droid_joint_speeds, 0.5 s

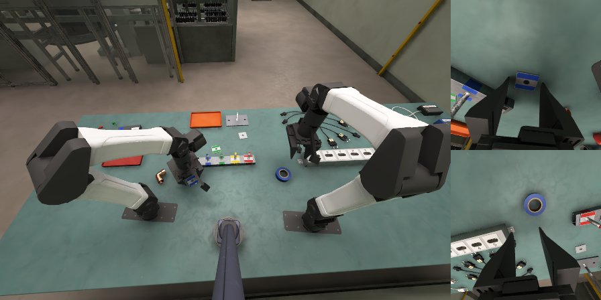R joints 11 -4 108 76 90 9, 265 -252 922, 0 1 -100, -5 100 1, 49. L joints 40 -14 141 51 98 78, 193 162 813, 12 8 -99, -61 79 -1, 60. Camera -88 5 1435, 58 4 -81, 6 -100 0

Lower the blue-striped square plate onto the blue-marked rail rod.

[0.00, 0.00, 0.00, 0.00, 0.00, 0.00, 0.35, 0.00, 0.00, -0.02, 0.09, 0.00, -0.02, 0.61]
